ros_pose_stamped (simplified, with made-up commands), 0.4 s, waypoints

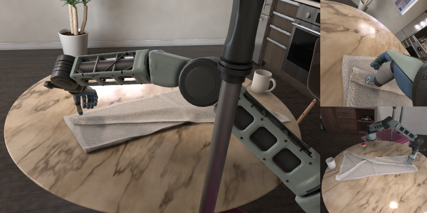R 312 790 806, 1 -1 -100, 93 38 0, 30, tips 13 18 104, 18 60 105, 3 61 105, -11 61 102, -24 63 92. Camera -310 122 1337, 75 43 -50, 52 -85 5
pose: {position: {x: 0.3121, y: 0.7895, z: 0.8057}, orientation: {x: 0.557, y: 0.830, z: -0.001, w: 0.005}}
gripper: {position: 0.0302}
thumb: {thumb_x: 0.0127, thumb_y: 0.0180, thumb_z: 0.1044}
index: {index_x: 0.0177, index_y: 0.0605, index_z: 0.1051}
middle: {middle_x: 0.0030, middle_y: 0.0612, middle_z: 0.1050}
ring: {ring_x: -0.0106, ring_y: 0.0613, ring_z: 0.1022}
little: {little_x: -0.0236, little_y: 0.0627, little_z: 0.0917}

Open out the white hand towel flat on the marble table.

pose: {position: {x: 0.3002, y: 0.8049, z: 0.8026}, orientation: {x: 0.572, y: 0.820, z: -0.002, w: 0.005}}
gripper: {position: 0.0311}
thumb: {thumb_x: 0.0125, thumb_y: 0.0174, thumb_z: 0.1044}
middle: {middle_x: 0.0030, middle_y: 0.0611, middle_z: 0.1049}
ring: {ring_x: -0.0102, ring_y: 0.0613, ring_z: 0.1026}
little: {little_x: -0.0239, little_y: 0.0620, little_z: 0.0922}
